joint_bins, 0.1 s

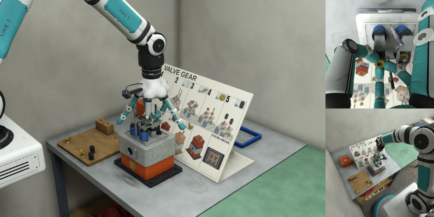R joints 4 26 109 0 45 -41, 563 -30 183, 0 0 -100, 80 60 0, 14, tips 0 -15 132, 99 -32 140, 9 12 132, -9 12 132, -99 -32 140. Torso joints 744. Base. Camera -161 -920 755, 59 69 -42, 75 -66 -1

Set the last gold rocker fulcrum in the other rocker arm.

128 128 129 128 127 128 0 128 128 128 128 128 128 128 128 128 128 128 128 128 128 128 128 128 128 128
